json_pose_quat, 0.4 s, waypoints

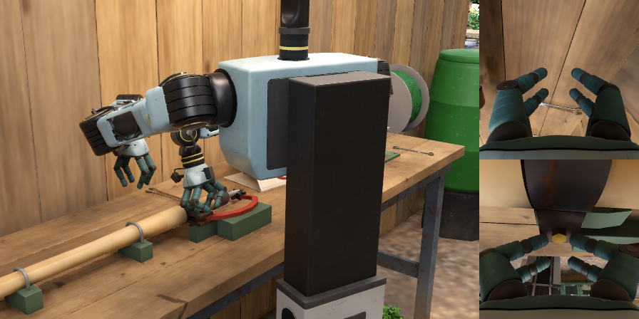R 320 72 75, -31 -14 -94, 41 -91 0, 25, tips 18 -20 109, 19 20 109, -19 20 109, -19 -20 109. L 571 178 108, -1 -2 -100, 81 59 -2, 34, tips 19 25 131, 19 -25 131, -19 -25 131, -19 25 131. Base. Camera -994 736 681, 83 -48 -30, -50 -87 0
{"right": {"position": [0.320, 0.072, 0.075], "rotation": [0.037, 0.964, 0.205, -0.168], "gripper": 0.025, "thumb": [0.018, -0.020, 0.109], "index": [0.019, 0.020, 0.109], "middle": [-0.019, 0.020, 0.109], "ring": [-0.019, -0.020, 0.109]}, "left": {"position": [0.571, 0.178, 0.108], "rotation": [0.003, 0.453, 0.892, -0.011], "gripper": 0.034, "thumb": [0.019, 0.025, 0.131], "index": [0.019, -0.025, 0.131], "middle": [-0.019, -0.025, 0.131], "ring": [-0.019, 0.025, 0.131]}, "base": [0.000, 0.000, 0.000]}

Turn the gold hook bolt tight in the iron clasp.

{"right": {"position": [0.321, 0.072, 0.074], "rotation": [0.036, 0.965, 0.195, -0.169], "gripper": 0.013, "thumb": [0.018, -0.014, 0.108], "index": [0.019, 0.014, 0.108], "middle": [-0.019, 0.014, 0.108], "ring": [-0.019, -0.014, 0.108]}, "left": {"thumb": [0.019, 0.026, 0.131], "index": [0.019, -0.026, 0.131]}}
